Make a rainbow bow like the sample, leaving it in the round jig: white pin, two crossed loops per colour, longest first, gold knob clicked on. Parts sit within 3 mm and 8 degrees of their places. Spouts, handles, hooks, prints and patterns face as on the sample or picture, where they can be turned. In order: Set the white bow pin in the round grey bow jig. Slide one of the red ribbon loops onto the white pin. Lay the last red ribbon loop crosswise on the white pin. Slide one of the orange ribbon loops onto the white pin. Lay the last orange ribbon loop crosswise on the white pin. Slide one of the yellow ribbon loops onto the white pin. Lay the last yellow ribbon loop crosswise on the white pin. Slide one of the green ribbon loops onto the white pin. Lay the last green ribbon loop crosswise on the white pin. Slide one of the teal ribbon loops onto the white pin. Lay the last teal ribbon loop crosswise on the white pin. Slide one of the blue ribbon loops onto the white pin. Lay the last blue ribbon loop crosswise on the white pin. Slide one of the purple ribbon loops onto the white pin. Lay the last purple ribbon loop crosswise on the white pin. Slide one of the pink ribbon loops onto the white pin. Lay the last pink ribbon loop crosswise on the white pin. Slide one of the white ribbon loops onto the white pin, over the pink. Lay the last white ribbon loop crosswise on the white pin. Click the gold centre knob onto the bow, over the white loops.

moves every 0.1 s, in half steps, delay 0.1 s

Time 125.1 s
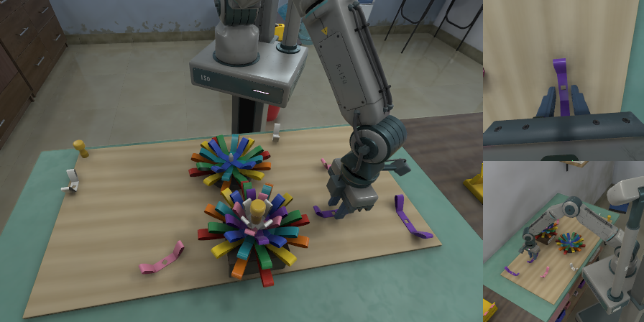C547 R560633332500600501517501402026e519517385

R500508500
hold
hold
R500500500500500500487
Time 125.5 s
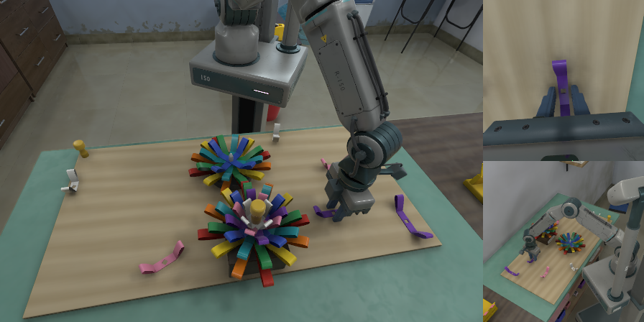C547 R560636332500600500517500402026e520518385

hold
hold
hold
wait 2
R498476501498510499500
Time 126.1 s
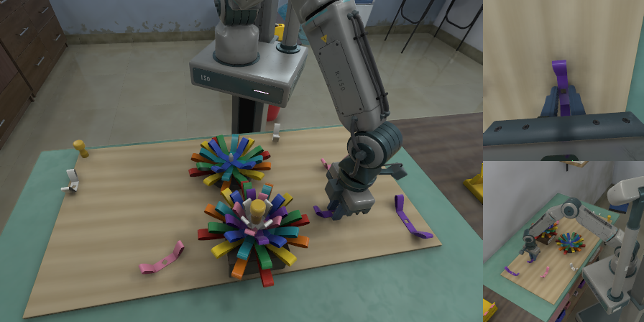C547 R560636332500600500517501402017e520518385

R495452503498520499500
R485432508500530500500
R471426514502534501500e491440537
R454432521502536501500e481436540
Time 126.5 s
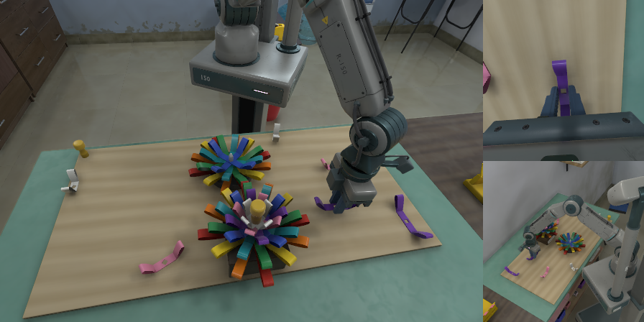C547 R558625333500600500501500400017e518508390

R441442528500538500500
R431458533500538500500
R424470536502538501500
R422482537502538501500
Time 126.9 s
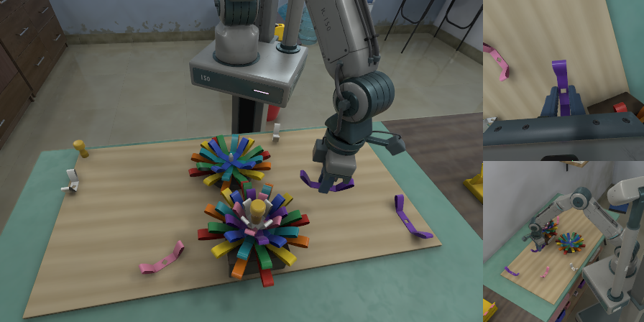C547 R545614339500600499474499403017e512496399

R422488537500538500500
R420490536500536500500
R422492537502536501500
R419494538502538501500
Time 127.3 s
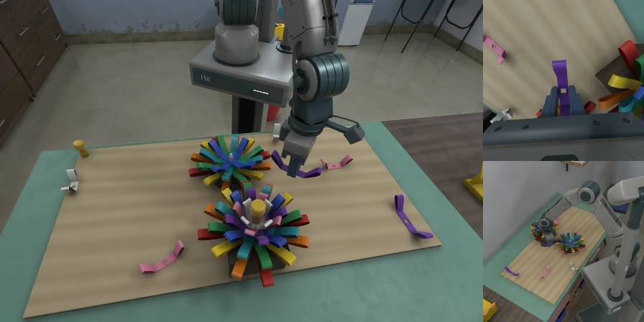C547 R528611347500600500448500414017e505489406

R419494538500538500500
R419496538500538500500
R420498536500536500500
R422504535502536501500
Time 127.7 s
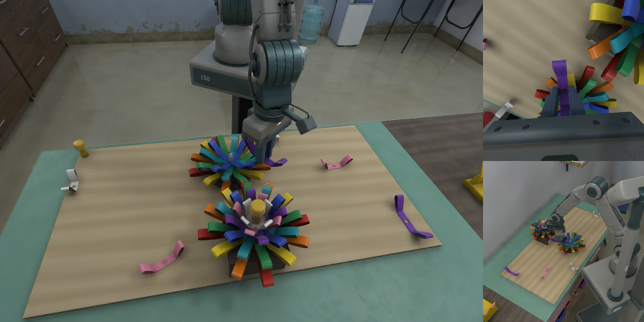C547 R513610354500600500429500430017e501484411

R427508534502536501500
R443516529500538500500
R463522520500536500500
R483516509500522500500
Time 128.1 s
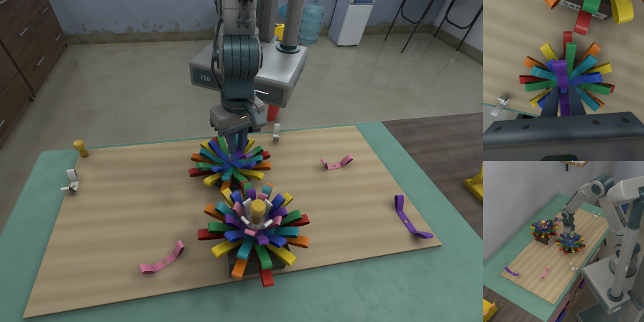C547 R497613361500600500411500455017e495483413

hold
R498500499
hold
hold
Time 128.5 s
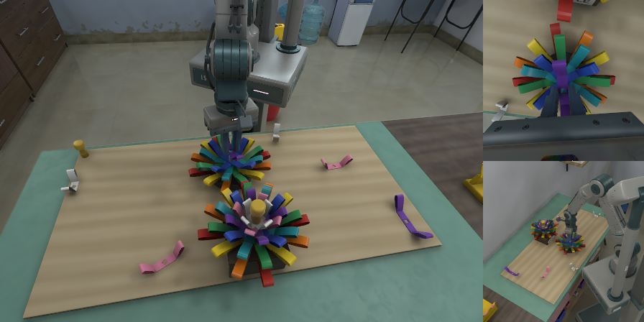C547 R496614362500600500408500460017e495483413

R500504500
R500510500
R500518500
R500522500
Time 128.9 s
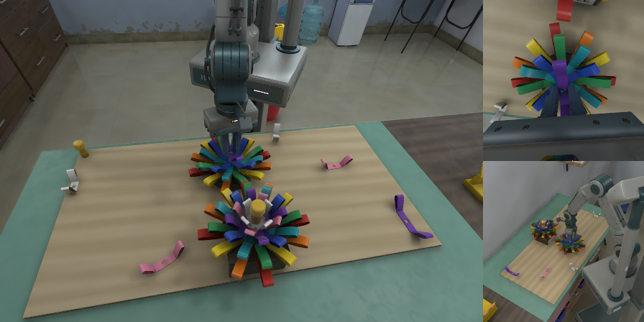C547 R496616362500600500408500460017e495484411

R500524500
R500524500
R500520500
R500514500499500502510
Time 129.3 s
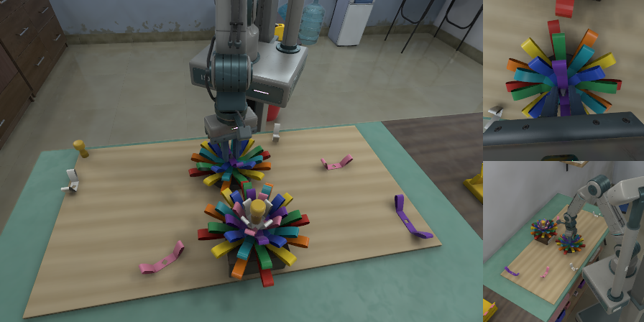C547 R496621362500600500408500460017e495486409

R500508500499500502506
hold
hold
hold
hold
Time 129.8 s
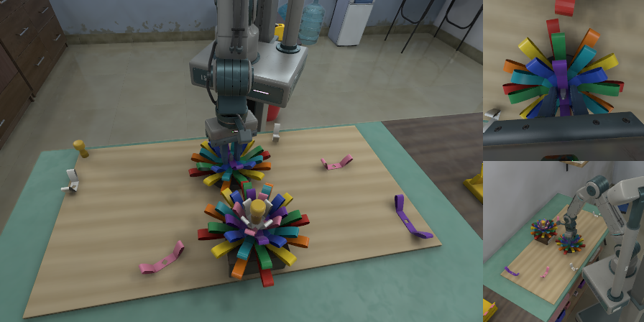C547 R496622362499600500408499460023e496487407

hold
R499478502
R504456499
R530444492500502500500
R558450482501504498500
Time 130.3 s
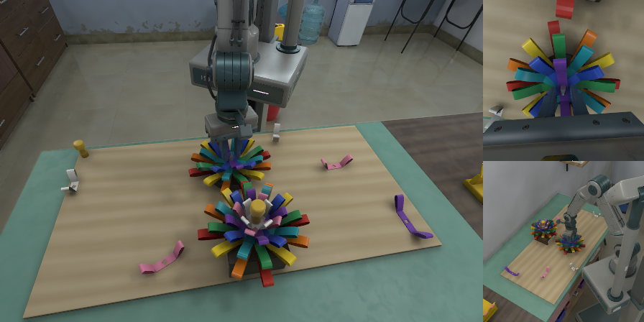C547 R497616362499600500408499460023e497483412

R584470471500506500500
R597490469500506500500
R604504467500506500500
R602512466500506500500
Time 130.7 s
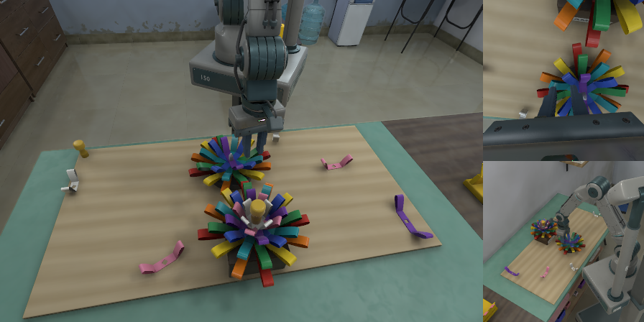C547 R515611356500600500407500464023e507485411

R602514466500506500500
R602514466500506500503
R602514466501506498500
R602514468
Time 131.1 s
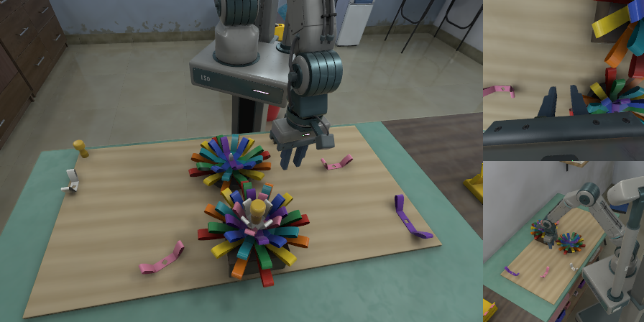C547 R537614349499600500405499468026e519492405

R602514468500504500500
R602512466500506500500
R602514466498506499500e563548484
R602514466498506499500
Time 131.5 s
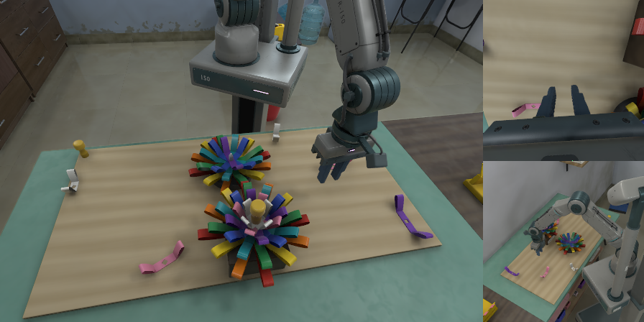C547 R559617341499600501404499472026e531501401

R602514468498506499500
R602512466500506500500
R602514466501506498500
R600516468
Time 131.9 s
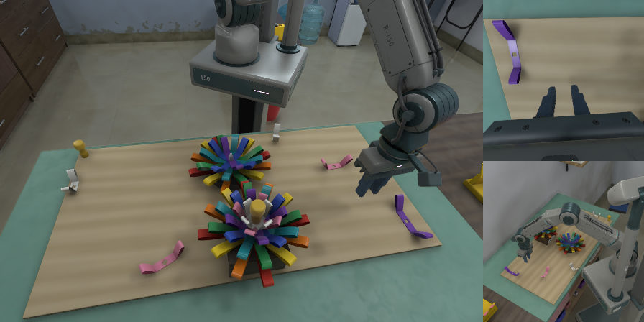C547 R578619335499600500403499476026e541511398

R592516472498504499500
R582514473498506499500
R563514479498506499500
R542516486498506499500
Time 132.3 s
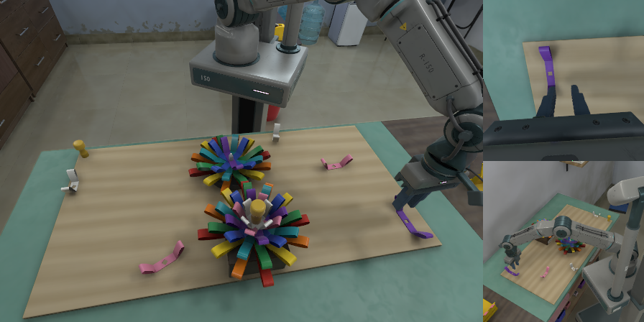C547 R597623329499600500402499479026e551528395

R521510492
hold
R500498500
hold
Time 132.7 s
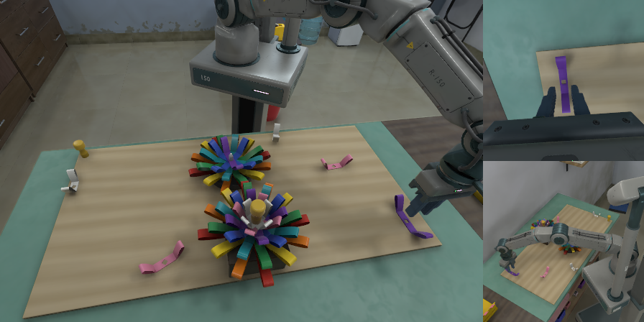C547 R603625327499600499402499482026e555536394

hold
hold
R500518500
R500538500500498500500
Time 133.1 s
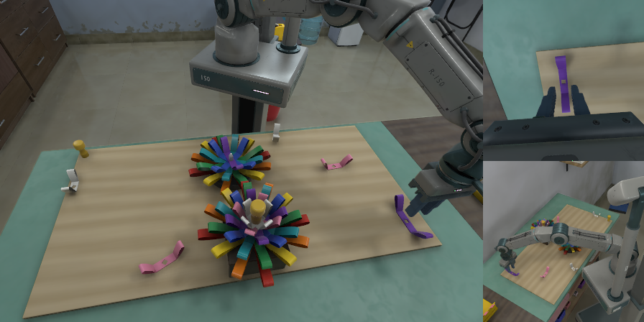C547 R603625327499600499402499482026e554536394

R498546499
R499538498
R498528499
R500518500
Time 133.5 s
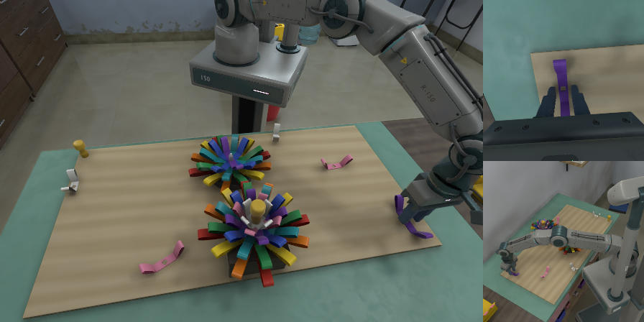C547 R603634327499600499402499481026e555542393

R500508500
hold
hold
R500500500501500498486
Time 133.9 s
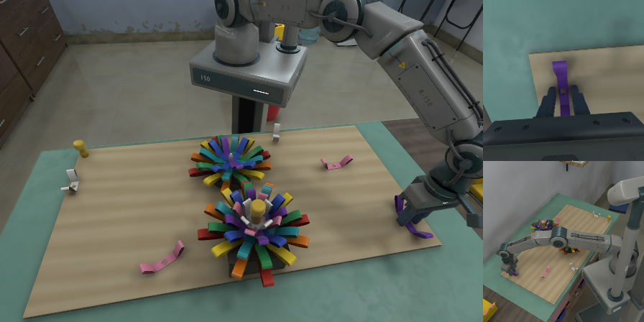C547 R603636327499600499402499481026e555543393

hold
R499500502500500500500
hold
hold
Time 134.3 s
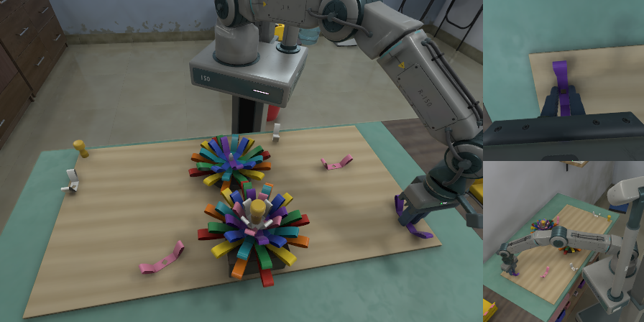C547 R603636327500600499402500481017e555542393

R498500499
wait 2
R489484503500508500500
R475468507500516500500
R449458516500524500500
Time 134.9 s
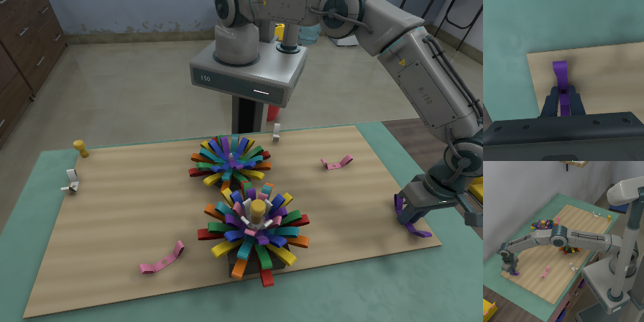C547 R601633328500600499401499486017e554537394

R423464525500528500500
R405468530500532500500
R400470532502532501500
R400472534502532501500
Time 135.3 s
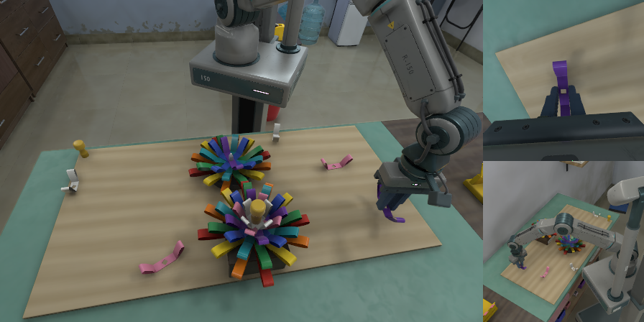C547 R585626333500600499400500506017e548522396

R400474534502532501500
R400476534502530501500
R400476532500530500500
R398476532500532500500
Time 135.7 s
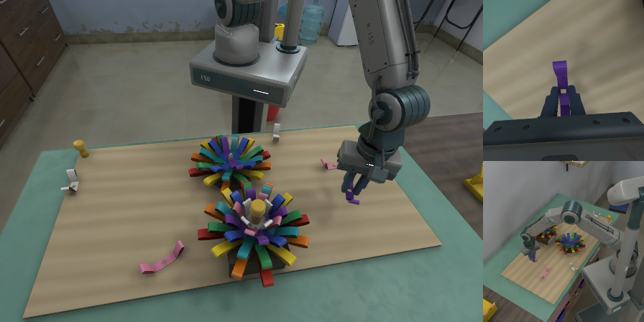C547 R561620340500600499405500531017e536503402

R398474532502532501500
R400476532502532501500
R400476532502532501500
R400476532500532500500
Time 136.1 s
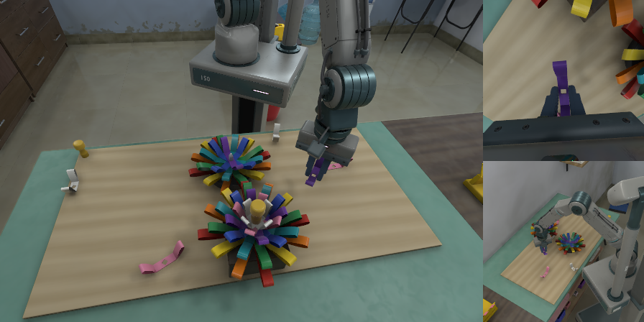C547 R543616346500600500414500550017e529495406

R400476532499530502500
R400476532501530502500
R400476532502532501500
R400482532500532500500
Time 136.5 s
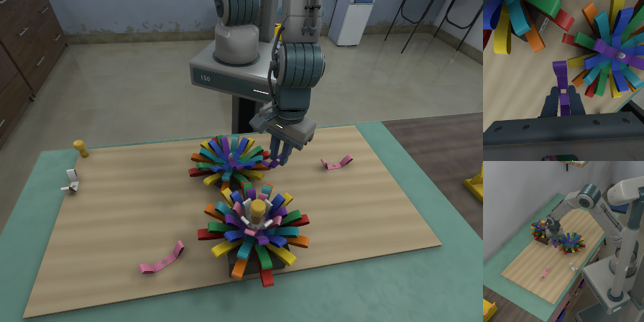C547 R522610353500600500427500569017e520486412

R398488532500532500500e467480519
R409500531500530500500
R423514525502530501500
R447526517502532501500
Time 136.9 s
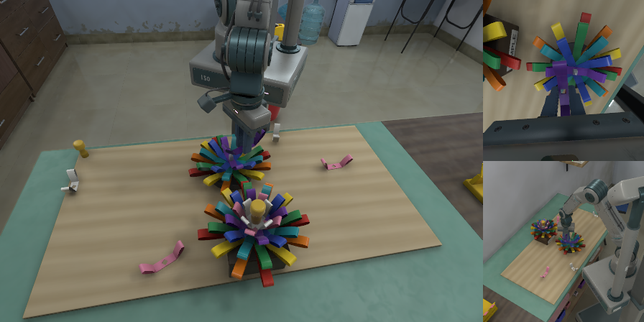C547 R500609361500600500447500585017e510482416

R470532508500530500500
R489522503499518502500
R498508501
hold
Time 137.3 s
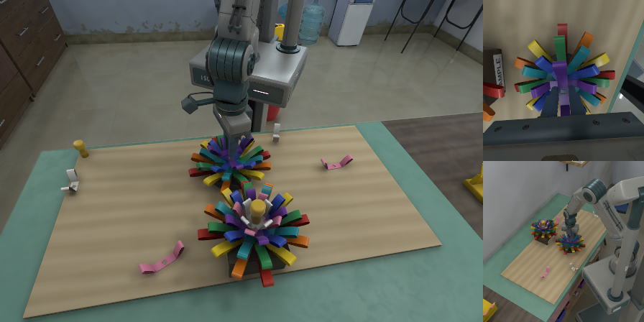C547 R496614362499600500460500592017e510484413

hold
R500506500
R502512501
R502518501
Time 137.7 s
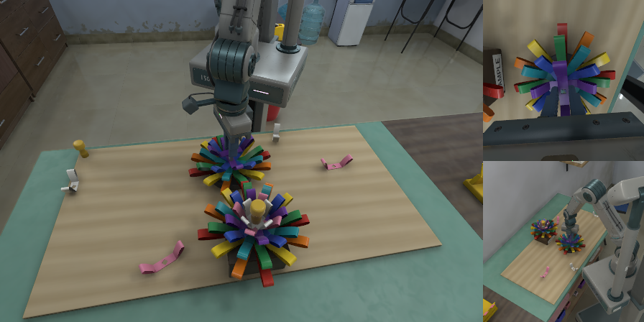C547 R496615362499600500460500592017e510485412

R500520500
R498522499
R500522500
R500518500
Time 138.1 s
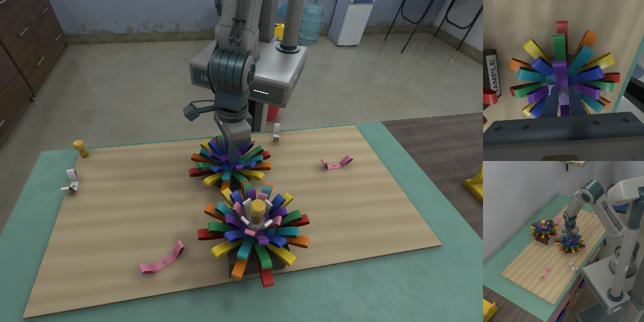C547 R496620362499600500460500592017e510487409

R500514500500500500510
R500506500500500500506
hold
hold
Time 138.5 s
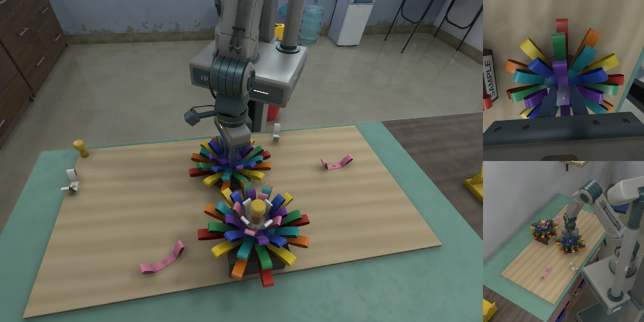C547 R496621362499600500460499592023e510488407

hold
hold
R500480500
R499458498
R490440484500498500500
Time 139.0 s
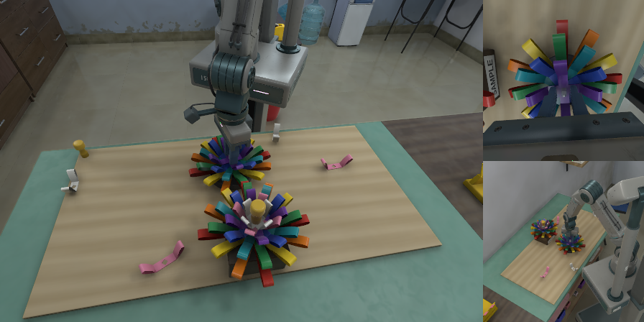C547 R496619362499600500460500592023e510487408

R479438464500494500500
R467458438501492498500
R457484420500492500500
R452508410500492500500
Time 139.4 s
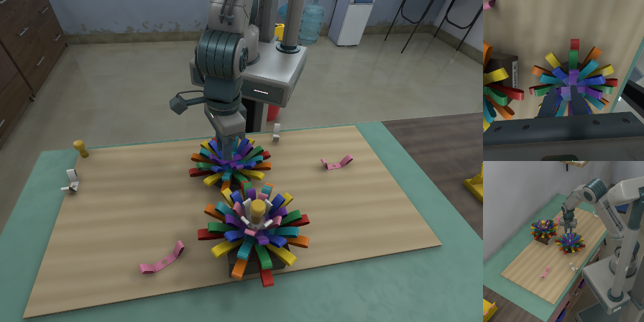C547 R491608352500600500456500590023e508484412

R454520411500492500503
R453524413500492500500
R453526413500492500500
R453528413498492499500
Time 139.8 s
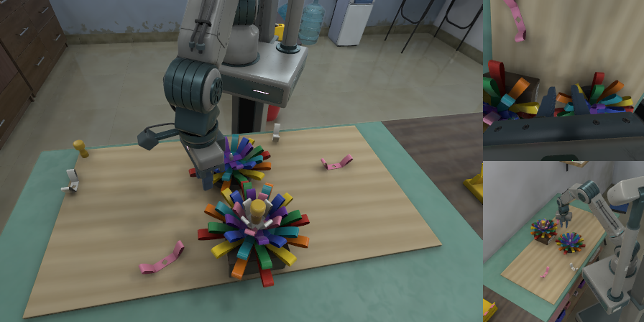C547 R480613331500600501450499587026e502498396

R453530413498492499500
R455528413498492499500
R455528415499492502500
R459528423499492502500
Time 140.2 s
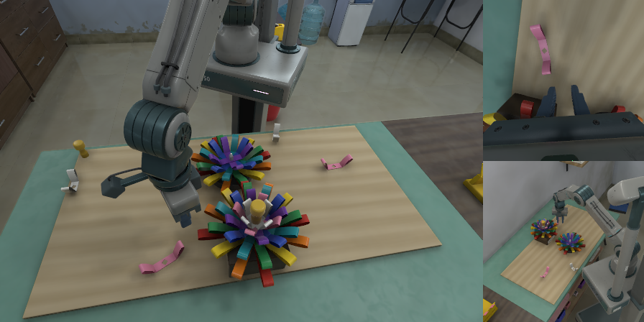C547 R471618315500600501446499584026e496510387

R466526433498492499500
R473524450498492499500
R481520465498494499500
R491512481498496499500
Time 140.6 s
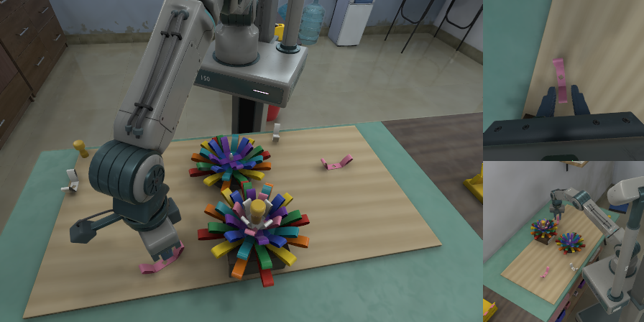C547 R464625302500600501441499580026e489529378

hold
hold
hold
R500518500
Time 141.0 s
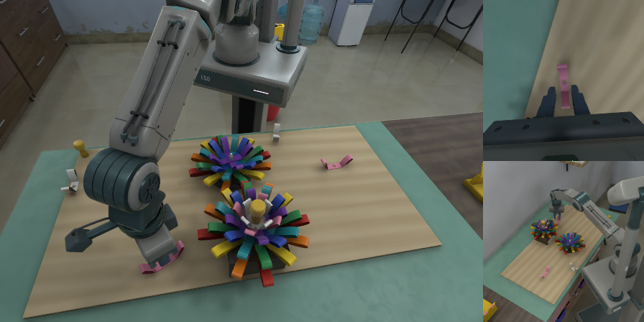C547 R464625301500600500440500580026e488530378

R500536500
R499546502
R499540502
R499528502
